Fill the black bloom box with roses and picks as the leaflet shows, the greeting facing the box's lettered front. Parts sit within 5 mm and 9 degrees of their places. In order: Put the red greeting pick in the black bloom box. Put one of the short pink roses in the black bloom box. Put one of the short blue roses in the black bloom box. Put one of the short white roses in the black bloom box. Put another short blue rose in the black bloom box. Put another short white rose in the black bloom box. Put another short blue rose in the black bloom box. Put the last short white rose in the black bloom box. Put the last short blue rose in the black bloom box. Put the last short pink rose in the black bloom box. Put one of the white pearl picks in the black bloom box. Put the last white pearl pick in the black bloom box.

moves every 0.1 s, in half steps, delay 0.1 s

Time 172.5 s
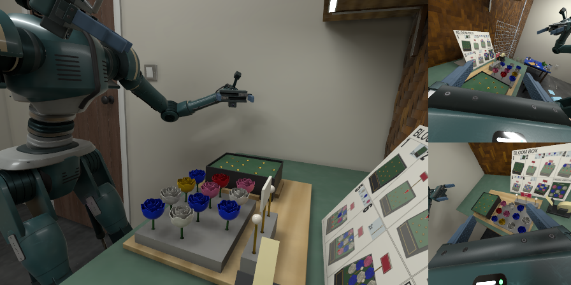C513 R460487364582550528525512404110e378508305 L521511469505507400400499495110e448532535

hold
B500498500
B501491500
B503483500
B504476500
B505472500
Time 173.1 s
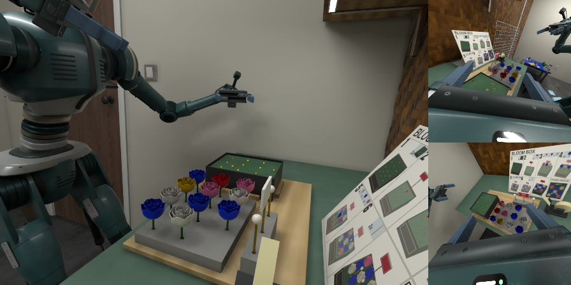C513 R459487361582550527525512404110e377508302 L520511466505507400400499495110e447532531

B505471500
B504473500
B503477499
B503485499
B501494500
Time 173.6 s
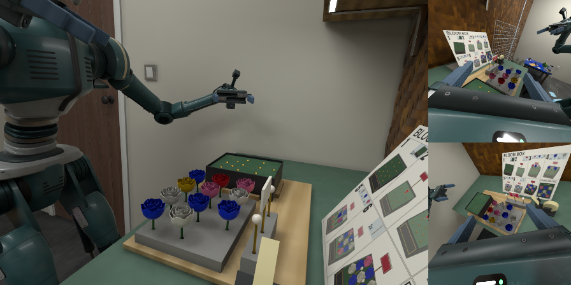C513 R456487344582550527525512404110e374508287 L518511449505507400400499495110e445532516

hold
hold
hold
hold
hold
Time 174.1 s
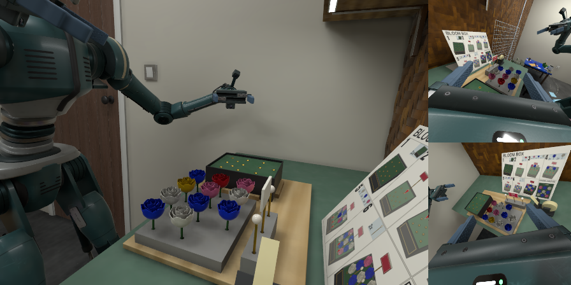C513 R456487344582550527525512404110e374508285 L518511449505507400400499495110e445532515

hold
R499496498 L501504481504494503474
R499490494 L500508459507488505500
R496480489 L500512438511482508500
R495470487 L502518421515476510500
R493462483 L501518412516472512500
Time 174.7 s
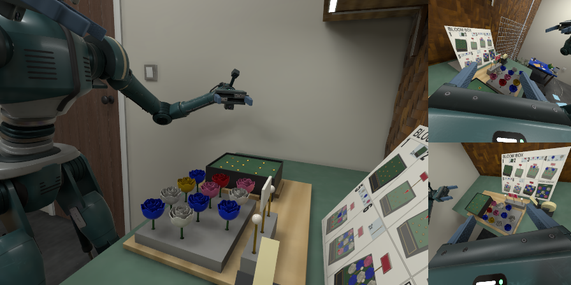C513 R456485342582550527525512404110e374507285 L518513441513513402401496487089e444533515

R494458481 L502518409516472512500
R493454479 L500520410518474511500e527488487
R492450477 L500518410518474511500e536494471
R492452477 L499518409516472512500e544502452
R493456479 L499518409516472512500e546512431
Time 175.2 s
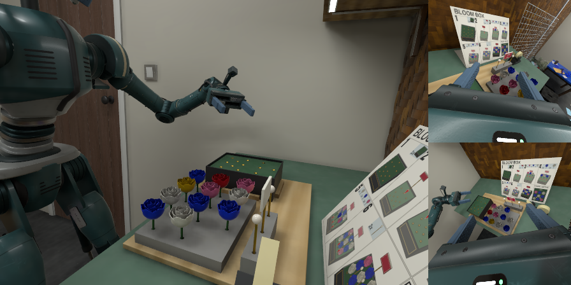C513 R454473337582550527525512404110e376500284 L519519416535532412409490460084e449531512

R495462482 L501518408518472511500
R496468484 L504518408518472511500
R496478489 L505518410518472511500
R497486495 L503518411518472511500
R499494498 L503518411518472511500
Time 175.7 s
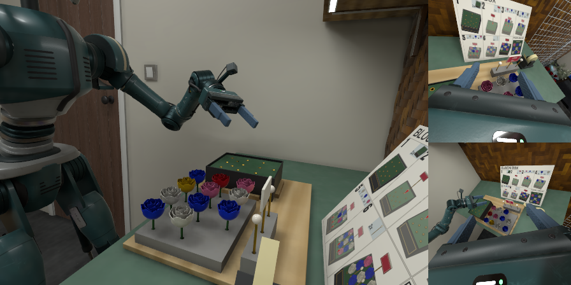C513 R452463332582551527525512404110e379496283 L520524390552549430424489436084e461535487

L503518411518472511500
R500500500 L502520409518472513500e532456393
L500522410518472513500e539428405
L502520414518472511500e530418405
L502518418516476512500e517416403
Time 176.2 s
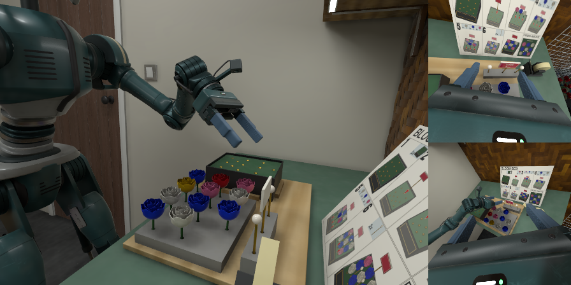C513 R452462332582551527525512404110e380495283 L521529365561565456446494416084e470526456

L502514437512480509500e506428421
L502510458508486507500e498448444
L503506480505494504500
hold
L500502500
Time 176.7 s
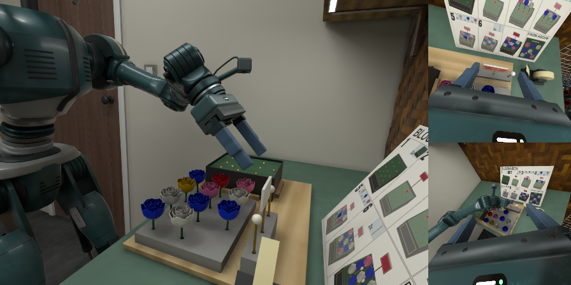C513 R452462332582550527525512404110e379495283 L521532350563573473460500408084e471509437

hold
L500502500
L507512501500498500500e503494501
L517526502e506488503
L523536501501498502500e505486504
L522540499e502490499
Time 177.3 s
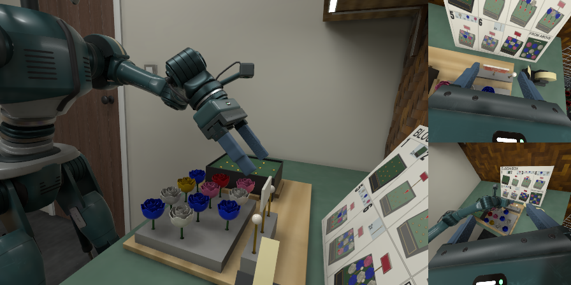C513 R452462332582550527525512404110e379495283 L523535350563573474461500408084e472508437

L517542497e501494497
L512540498e501494497
L510528497e500496496
L505518497
L502512499
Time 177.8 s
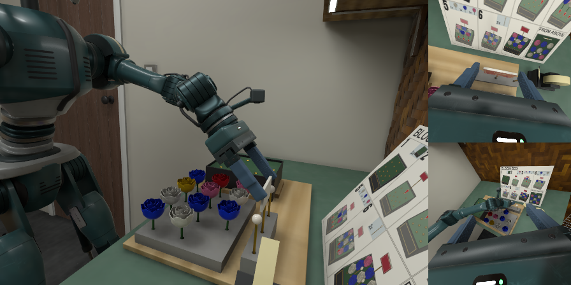C513 R452462332582550527525512404110e379495283 L527545349563573474462500408084e472506436

L502506499
hold
hold
L500500500500500500481
hold
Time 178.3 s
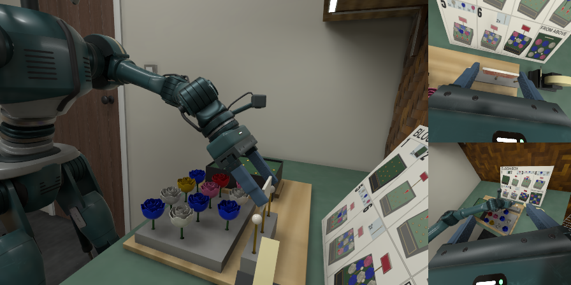C513 R452462332582550527525512404110e379495283 L528547349563574474462500408084e472507436

hold
hold
hold
L500500500500498500495
hold
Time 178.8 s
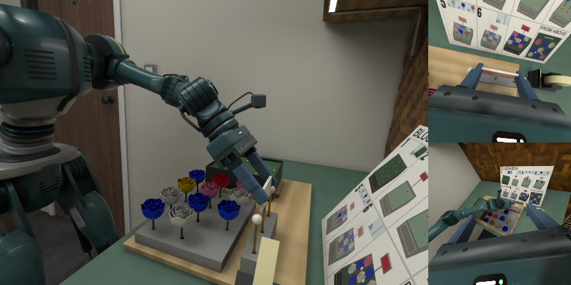C513 R452462332582550527525512404110e379495283 L528547349563573474462500408069e472507436

L500500500500500500500
hold
L500498500
L500480500
L500458500
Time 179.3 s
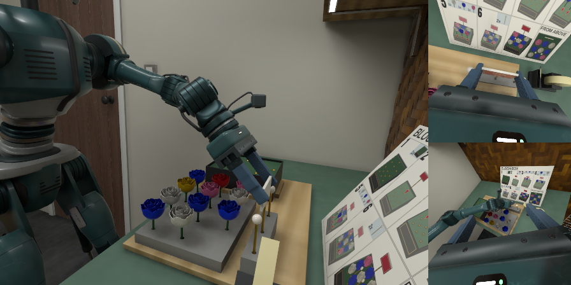C513 R452462332582550527525512404110e379495283 L528546349563574474462500407069e472507436

L501430502
L502410503
L504402511
L506408527
L512422550
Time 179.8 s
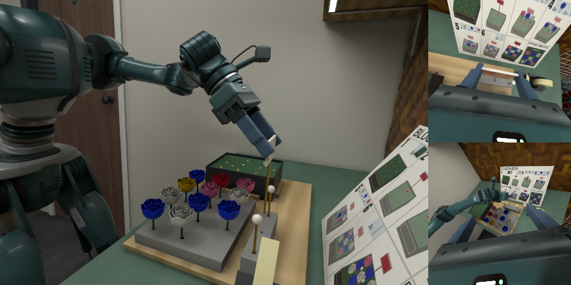C513 R452462332582550527525512404110e379495283 L528524351563573474462500408069e475497437

L517440571
L521464587
L521484596
L522494597
L521500598
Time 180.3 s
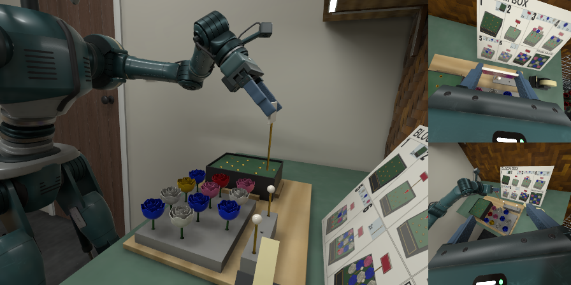C513 R452462332582550527525512404110e379495283 L533512373563573474462499408069e481493455

L522500600
L523498599501500502500
L523498599
L522498597
L521506596
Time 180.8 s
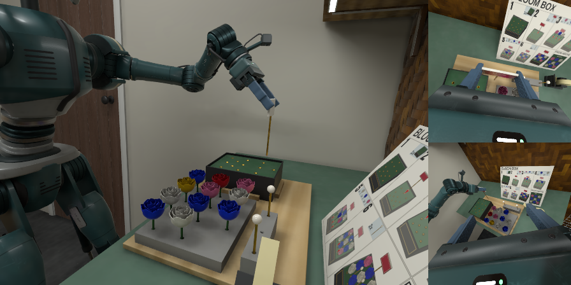C513 R452462332582550527525512404110e379495283 L539511401562574474462499408069e480495480

L522518593
L518546573
L509568550501498502500
L505564525
L502546508500500500500
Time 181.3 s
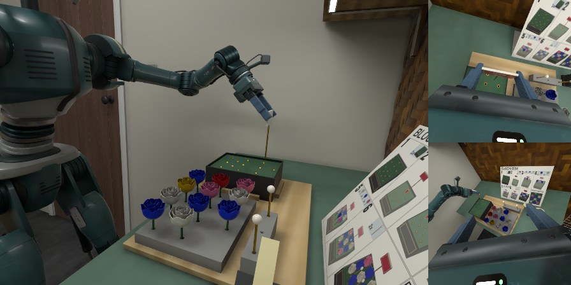C513 R452462332582550527525512404110e379495283 L543522421562574475462500407069e474500498

L500524500
L499508498
hold
hold
L513500507
L526502513
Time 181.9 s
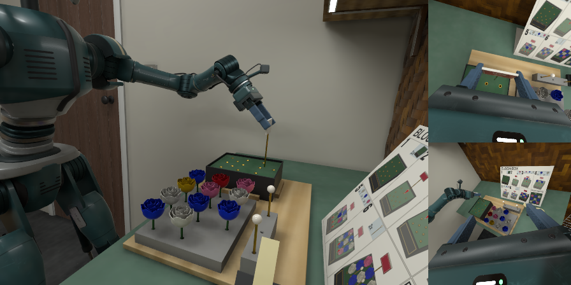C513 R452462332582550527525512404110e379495283 L544527421562574474462500407069e473502499

L531504515498500501500
L530504513
L522506511
L515506506
L506508503
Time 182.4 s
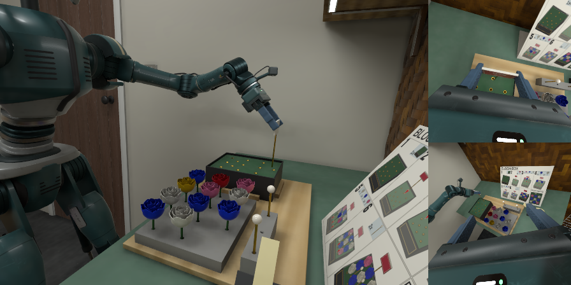C513 R452462332582550527525512404110e379495283 L551528424562574474462499408069e474502499

L501508502
L500510500
L500514500
L500522500
L500526500
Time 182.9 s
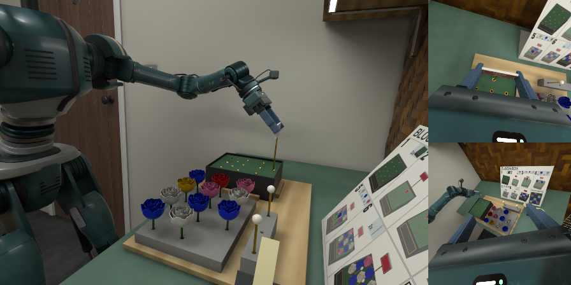C513 R452462332582550527525512404110e379495283 L552531425562574474462499408069e473503499

L500526500
L500526500
L500522500
L500516500
L500510500
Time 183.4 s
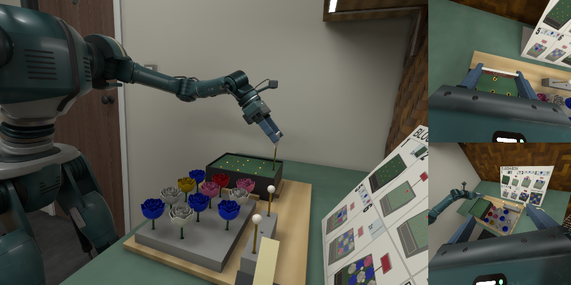C513 R452462332582550527525512404110e379495283 L552538425562574474462499407069e472506499

hold
L500502500
hold
hold
L500502500500500500510
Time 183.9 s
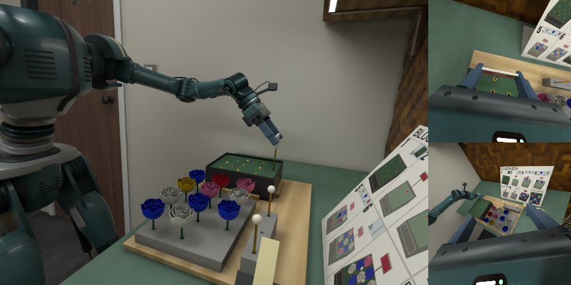C513 R452462332582550527525512404110e379495283 L552539425562574474462499407069e472507499

hold
hold
hold
L497488502
L490470503
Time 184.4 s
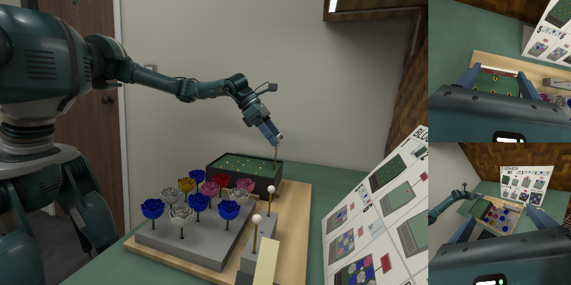C513 R452462332582550527525512404110e379495283 L551539425562574474462499407079e472507499

L480452502
L466436496
L456454479
L449504450
L450542432501500502475
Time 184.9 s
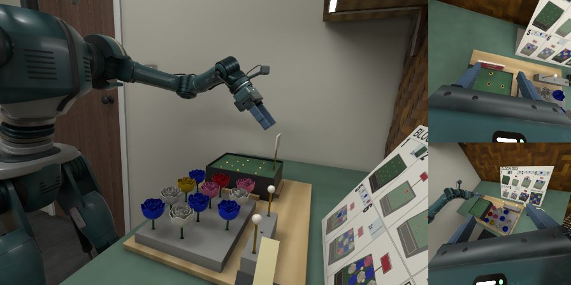C513 R452462332582550527525512404110e379495283 L543528422562574474462499407079e472503501

L454556430
L452558431
L452556431e506528453
L452556431e504528450
L455556431e502530446
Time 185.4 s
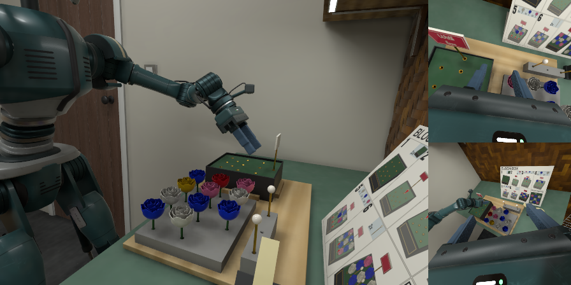C513 R452462332582550527525512404110e379495283 L530543402562574474463499407054e475511489

L462548444
L472534458
L484520475
hold
hold
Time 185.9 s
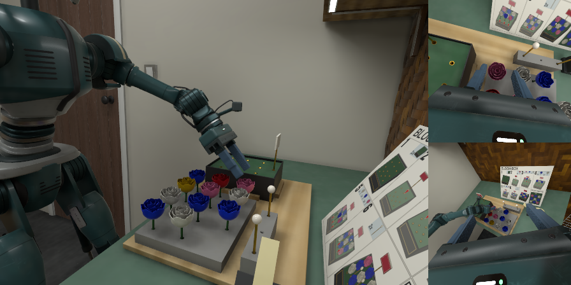C513 R452462332582550527525512404110e379495283 L522553390562574475463499407054e474517478

hold
L500500500
L500502500
L505514502
L510524501502500499500
L509528500
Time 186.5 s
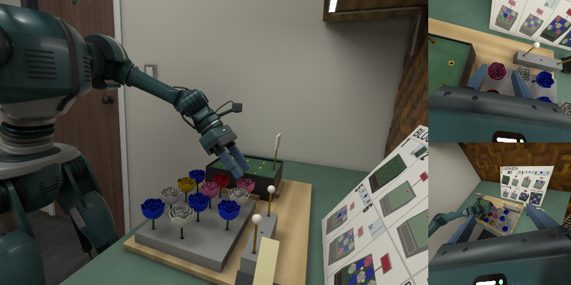C513 R452462332582550527525512404110e379495283 L523554390562574474463499407054e474518478

L508528498
L506522499
L503516498
L503510498
L502506499
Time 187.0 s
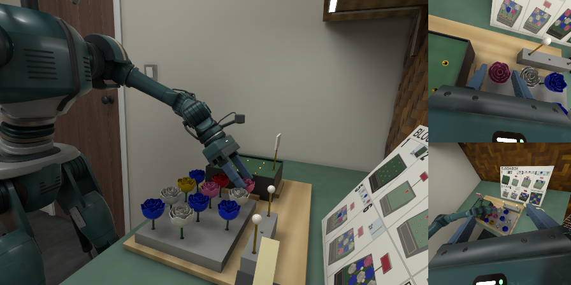C513 R452462332582550527525512404110e379495283 L525560390562574475462500407054e473520477

hold
hold
L500500500500500500485
hold
hold
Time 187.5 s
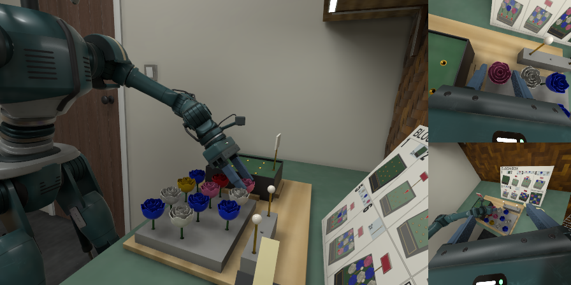C513 R452462332582550527525512404110e379495283 L525561390562574475463500407051e473520477

hold
hold
L500500500500500500495
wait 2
L500480500
L500456500
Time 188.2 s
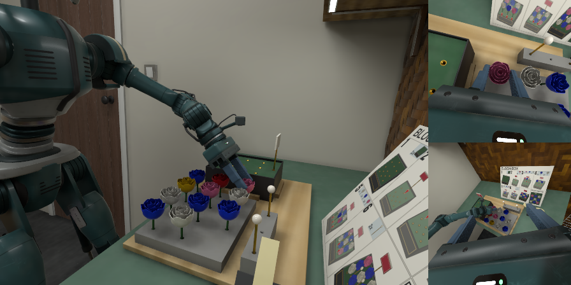C513 R452462332582550527525512404110e379495283 L525561390562574475463500407043e473520477

L501430502
L504412503
L510416517500496500500
L516430537500490500500
L522452552501480502500
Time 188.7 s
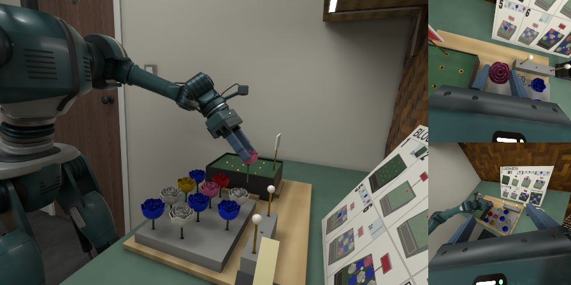C513 R452462332582550527525512404110e379495283 L526541393563574476465500406043e476513478

L526470559501470502500
L532478569503466501500
L534476577503466501500
L534474582501466502500e501478527
L534474582501466502500
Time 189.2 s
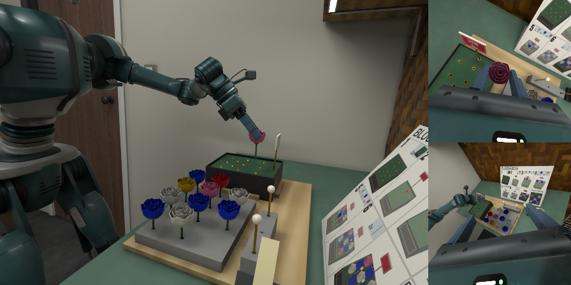C513 R452462332582550527525512404110e379495283 L534532412566575495493500400043e477508484

L535474583503466501500
L533474580503466501500
L531478572503466501500
L525486562501466502500e504474507
L523504558501472502500e501478513
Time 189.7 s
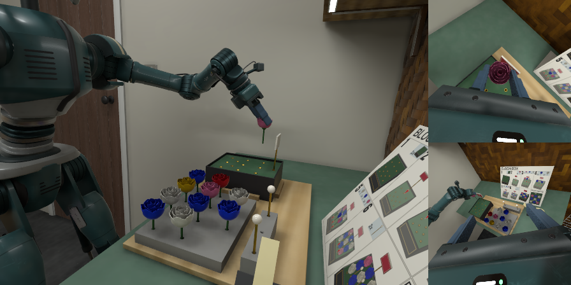C513 R452462332582550527525512404110e379495283 L542525433563576518525502403043e477503489

L521524555501480502500e497492515
L515558535500488500500
L506582515
L500574504502498499500
L498548501
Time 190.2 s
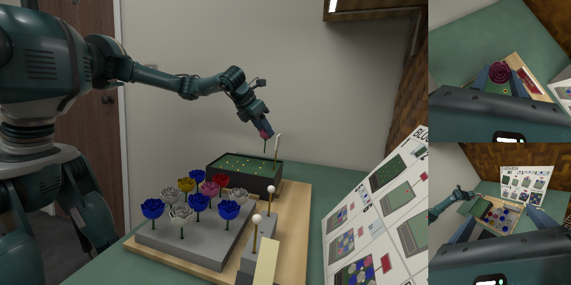C513 R452462332582550527525512404110e379495283 L546539443559576527538503408043e476504493

L499524498
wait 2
L499500498
hold
L500504500
L502508499
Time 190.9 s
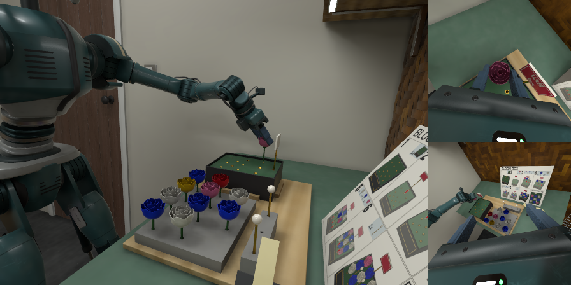C513 R452462332582550527525512404110e379495283 L546543443559576527539503408043e475507492

L502512499
L499514498
L500520500
L500524500
L500526500
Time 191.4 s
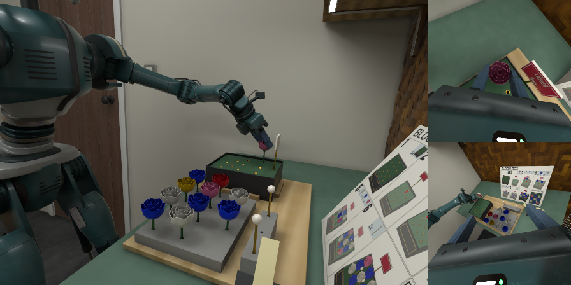C513 R452462332582550527525512404110e379495283 L547547443559576527539503408043e475508492

L500526500
L500522500
L500516500
L500510500
L498506501
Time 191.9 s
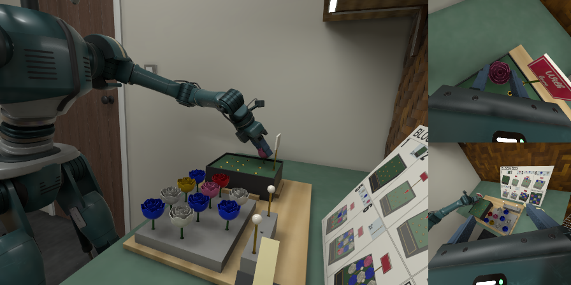C513 R452462332582550527525512404110e379495283 L547553443559576527539503408043e474511491

hold
hold
L500502500
hold
L500502500498500501510
L500502500498500501507
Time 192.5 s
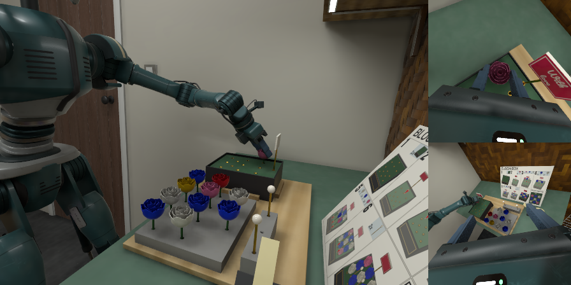C513 R452462332582550527525512404110e379495283 L547554443560576527539503408043e474511492

hold
hold
L499496498
L494480497
L484464493
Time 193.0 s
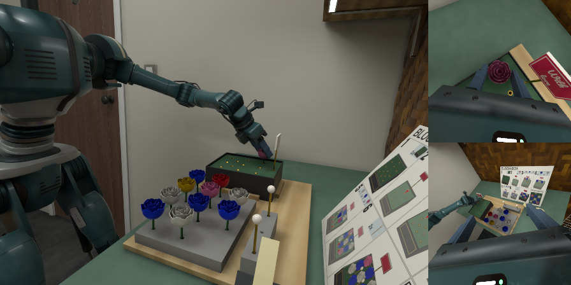C513 R452462332582550527525512404110e379495283 L546553442559576527539502408050e474511492

L470464483500506500500
L454474471500514500500
L440490458500522500500
L430504450500530500504
L424510446498534501500
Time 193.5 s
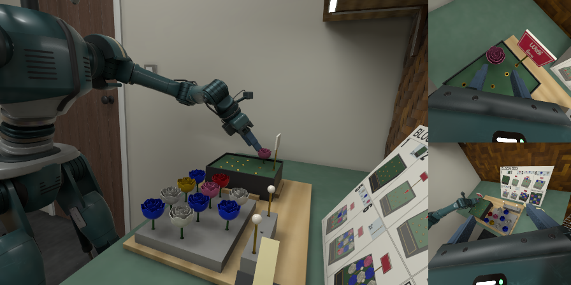C513 R452462332582550527525512404110e379495283 L534547434563576518526502403050e473509494

L418512443498536501500
L417512441498534501500
L418512440499534503500
L419510442498536501500e499508494
L419510442498536501500e501508490
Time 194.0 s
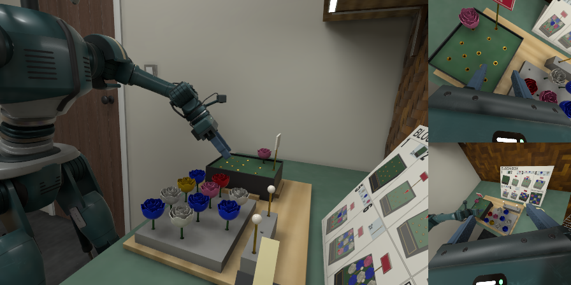C513 R452462332582550527525512404110e379495283 L512550418565576496492501400054e471513496

L420510444498534501500e502512483
L424510446498532501500e502514478
L440508458498524501500e501510481
L458506471500516500500
L480502484500510500500
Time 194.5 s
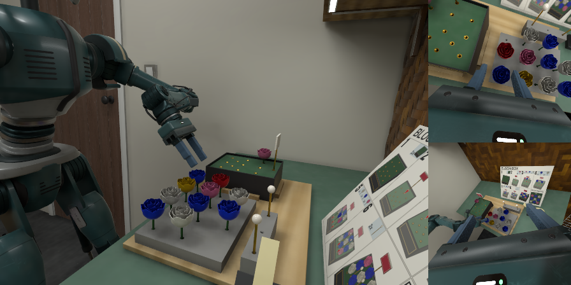C513 R452462332582550527525512404110e379495283 L493552404561576477465500406054e472516491

hold
L501500502
L501500502
hold
hold
L503512501
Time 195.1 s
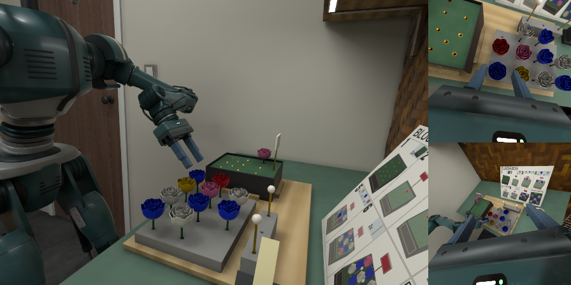C513 R452462332582550527525512404110e379495283 L491552403560576476462500407054e472516490

L507526501
L509530500
L508528498
L505522497
L503518496
